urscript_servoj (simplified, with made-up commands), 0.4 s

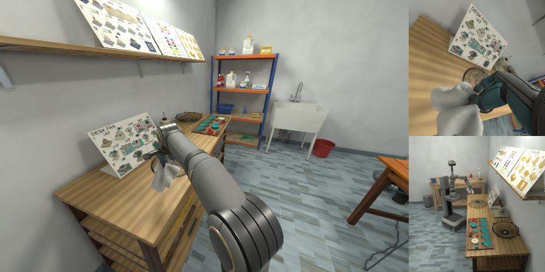R joints 24 0 26 90 -3 53 4, 511 26 197, 0 0 -100, 100 -1 0, 0, tips 15 40 101, 17 51 106, 1 44 104. Torso joints 418. Base. Head -30 27. Camera 18 111 571, 77 -45 -45, -50 -87 0
servoj([0.4135, 0.0046, 0.4599, 1.5659, -0.0438, 0.9273, 0.0677])
rq_move(255)
set_thumb([0.015, 0.040, 0.101])
set_index([0.017, 0.051, 0.106])
set_middle([0.001, 0.044, 0.104])
set_torso([0.418])
set_base([0.000, 0.000, 0.0000])
set_head([-0.5254, 0.4648])

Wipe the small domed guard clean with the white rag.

servoj([0.4129, 0.0047, 0.4606, 1.5657, -0.0443, 0.9275, 0.0686])
set_thumb([0.018, 0.067, 0.084])
set_index([0.016, 0.022, 0.091])
set_middle([0.004, 0.035, 0.098])
set_base([0.015, -0.060, 0.0917])
